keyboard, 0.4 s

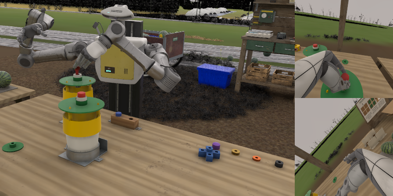R -591 216 1531, 47 25 -85, -88 21 -43, 104, tips 9 -10 133, 25 112 135, 7 113 135, -11 113 131. L -297 296 1247, -64 75 17, 19 -6 98, 14, tips 15 -26 134, 17 -65 135, 7 -48 71, -11 -45 63. Base. Camera 1348, 2 33 94, 100 -5 0

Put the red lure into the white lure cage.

L> f19 x14
